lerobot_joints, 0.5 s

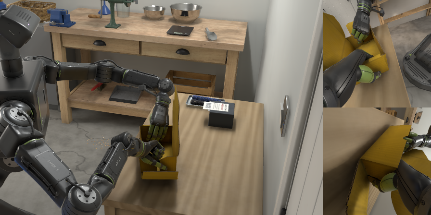R joints 56 46 -72 118 30 -53 -25, 514 -108 34, 74 -21 -63, 14 98 -16, 0, tips 14 38 124, 17 50 125, 6 45 63, -10 43 56, -22 42 51. L joints 75 29 -81 60 123 -83 -66, 491 110 28, -30 -5 -95, 12 99 -9, 5, tips 13 -43 123, 21 -62 124, 4 -63 123, -12 -62 121, -28 -65 109. Torso joints 342. Base. Camera 307 -1212 871, 15 87 -47, 99 -16 3
{"right_j1.pos": 55.6, "right_j2.pos": 45.5, "right_j3.pos": -71.7, "right_j4.pos": 117.8, "right_j5.pos": 30.3, "right_j6.pos": -53.1, "right_j7.pos": -24.8, "right_grip.pos": 0, "right_thumb_x.pos": 13.8, "right_thumb_y.pos": 37.5, "right_thumb_z.pos": 124.1, "right_index_x.pos": 16.8, "right_index_y.pos": 50.0, "right_index_z.pos": 125.2, "right_middle_x.pos": 6.4, "right_middle_y.pos": 45.5, "right_middle_z.pos": 63.0, "right_ring_x.pos": -10.1, "right_ring_y.pos": 42.6, "right_ring_z.pos": 56.1, "right_little_x.pos": -21.8, "right_little_y.pos": 41.5, "right_little_z.pos": 51.2, "left_j1.pos": 75.0, "left_j2.pos": 28.6, "left_j3.pos": -80.8, "left_j4.pos": 60.2, "left_j5.pos": 122.8, "left_j6.pos": -83.3, "left_j7.pos": -65.6, "left_grip.pos": 5, "left_thumb_x.pos": 13.4, "left_thumb_y.pos": -43.2, "left_thumb_z.pos": 123.4, "left_index_x.pos": 20.7, "left_index_y.pos": -62.2, "left_index_z.pos": 124.0, "left_middle_x.pos": 3.9, "left_middle_y.pos": -63.3, "left_middle_z.pos": 123.1, "left_ring_x.pos": -12.0, "left_ring_y.pos": -62.4, "left_ring_z.pos": 120.8, "left_little_x.pos": -27.6, "left_little_y.pos": -65.2, "left_little_z.pos": 109.3, "t1.pos": 341.7, "forward.pos": 0.0, "left.pos": 0.0, "turn_left.pos": 0.0}

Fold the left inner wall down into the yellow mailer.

{"right_j1.pos": 55.7, "right_j2.pos": 45.6, "right_j3.pos": -71.7, "right_j4.pos": 117.9, "right_j5.pos": 30.5, "right_j6.pos": -53.1, "right_j7.pos": -24.9, "right_grip.pos": 0, "right_thumb_x.pos": 16.5, "right_thumb_y.pos": 62.4, "right_thumb_z.pos": 113.2, "right_index_x.pos": 21.7, "right_index_y.pos": 26.5, "right_index_z.pos": 113.3, "right_middle_x.pos": 6.4, "right_middle_y.pos": 44.6, "right_middle_z.pos": 62.5, "right_ring_x.pos": -10.3, "right_ring_y.pos": 42.8, "right_ring_z.pos": 55.7, "right_little_x.pos": -21.2, "right_little_y.pos": 40.6, "right_little_z.pos": 51.9, "left_j1.pos": 74.9, "left_j2.pos": 28.0, "left_j3.pos": -80.4, "left_j4.pos": 58.9, "left_j5.pos": 123.0, "left_j6.pos": -84.5, "left_j7.pos": -65.3, "left_grip.pos": 0, "left_thumb_x.pos": 18.8, "left_thumb_y.pos": -70.8, "left_thumb_z.pos": 109.3, "left_index_x.pos": 20.2, "left_index_y.pos": -51.9, "left_index_z.pos": 120.4, "left_middle_x.pos": 4.0, "left_middle_y.pos": -62.1, "left_middle_z.pos": 123.1, "left_ring_x.pos": -11.8, "left_ring_y.pos": -60.4, "left_ring_z.pos": 120.1, "left_little_x.pos": -27.0, "left_little_y.pos": -64.9, "left_little_z.pos": 109.3, "t1.pos": 341.5, "forward.pos": 0.3, "left.pos": -0.3, "turn_left.pos": -0.1}
